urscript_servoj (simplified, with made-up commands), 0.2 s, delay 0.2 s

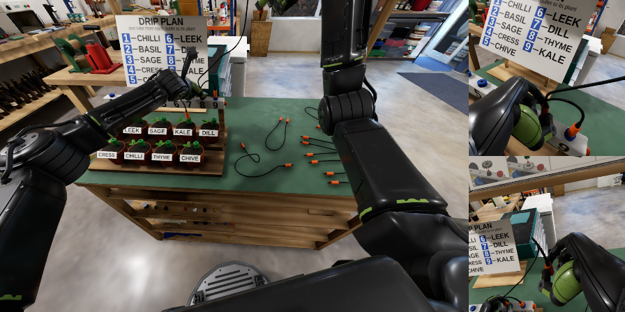R joints 90 19 -19 74 34 -97 67, 645 -197 446, 43 59 -68, 83 -55 5, 1, tips 17 35 106, 19 56 108, 6 45 63, -10 43 56, -22 42 51. L joints 88 14 -81 67 42 -52 110, 721 -21 194, 39 -63 -67, -87 -49 -5, 1, tips 18 -34 106, 19 -55 108, 6 -45 63, -11 -43 56, -22 -42 51. Torso joints 377. Base. Camera 101 -17 494, 65 -14 -74, -21 -98 0
right: servoj([1.5670, 0.3264, -0.3258, 1.2965, 0.5863, -1.7010, 1.1650])
right: rq_move(252)
right: set_thumb([0.017, 0.035, 0.106])
right: set_index([0.019, 0.056, 0.108])
right: set_middle([0.006, 0.045, 0.063])
right: set_ring([-0.010, 0.043, 0.056])
right: set_little([-0.022, 0.042, 0.051])
left: servoj([1.5312, 0.2512, -1.4107, 1.1710, 0.7362, -0.9058, 1.9200])
left: rq_move(253)
left: set_thumb([0.018, -0.034, 0.106])
left: set_index([0.019, -0.055, 0.108])
left: set_middle([0.006, -0.045, 0.063])
left: set_ring([-0.011, -0.043, 0.056])
left: set_little([-0.022, -0.042, 0.051])
set_torso([0.377])
set_base([0.000, 0.000, 0.0000])

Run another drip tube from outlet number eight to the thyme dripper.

right: servoj([1.5675, 0.3258, -0.3262, 1.2944, 0.5860, -1.6998, 1.1644])
right: rq_move(255)
right: set_thumb([0.019, 0.042, 0.103])
right: set_index([0.020, 0.049, 0.104])
right: set_ring([-0.010, 0.042, 0.056])
left: servoj([1.5273, 0.2498, -1.4129, 1.1683, 0.7345, -0.9047, 1.9214])
left: rq_move(255)
left: set_thumb([0.018, -0.044, 0.101])
left: set_index([0.021, -0.044, 0.102])
set_base([0.000, 0.000, -0.0002])
